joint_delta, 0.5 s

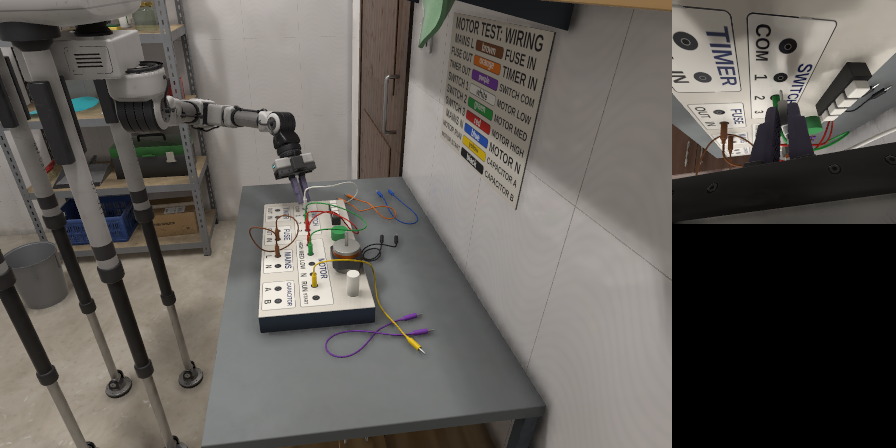R joints -84 74 97 133 -87 -62 23, 623 -33 97, 22 -55 -81, 93 36 1, 10. Torso joints 672. Base. Camera 595 -1120 636, 9 86 -50, 99 -11 -1

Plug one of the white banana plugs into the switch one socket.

R492495509493501502515491 B500500500
